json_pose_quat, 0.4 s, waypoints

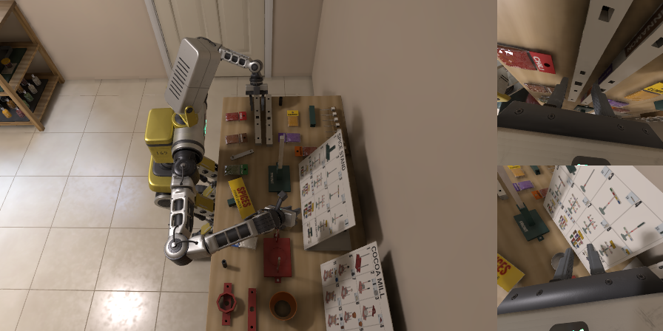R 445 -353 217, 55 52 -66, 83 -44 34, 26. L 331 308 50, 0 -57 -82, 100 0 0, 44. Base. Camera 310 -916 1402, -2 54 -84, 100 -2 -4
{"right": {"position": [0.445, -0.353, 0.217], "rotation": [0.057, -0.744, -0.524, -0.410], "gripper": 0.026}, "left": {"position": [0.331, 0.308, 0.050], "rotation": [0.210, 0.676, 0.673, -0.213], "gripper": 0.044}, "base": [0.000, 0.000, 0.000]}

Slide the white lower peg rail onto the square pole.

{"left": {"position": [0.332, 0.307, 0.016], "rotation": [0.213, 0.677, 0.672, -0.213]}}
